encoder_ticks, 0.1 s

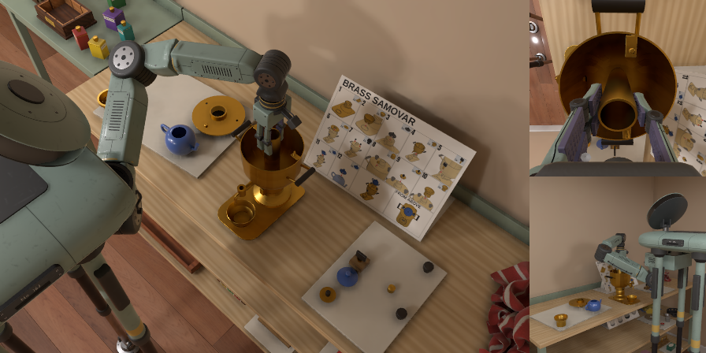R joints -43 114 72 106 62 99 22, 643 -120 247, 1 1 -100, 100 -2 1, 43. Torso joints 604. Base. Camera -11 -709 1311, 42 40 -81, 68 -74 -1
1559,3345,2866,3253,2755,3180,2299,43,604,0,0,2048

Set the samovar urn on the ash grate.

1558,3341,2868,3253,2755,3178,2300,33,605,0,0,2048
